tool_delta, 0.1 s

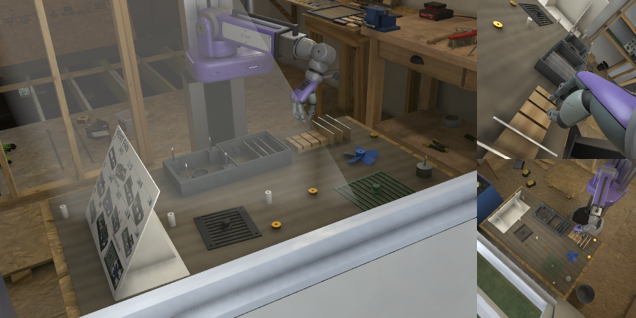R 188 756 1663, 10 99 3, -88 10 -46, 14, tips 15 33 122, 24 62 123, 7 62 123, -8 31 78, -18 32 70. Base. Camera 870, -3 48 88, 100 7 0

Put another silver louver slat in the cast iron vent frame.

R501451508491498502501t500500500i500501500m501500500r500500499l500500500 B500500500
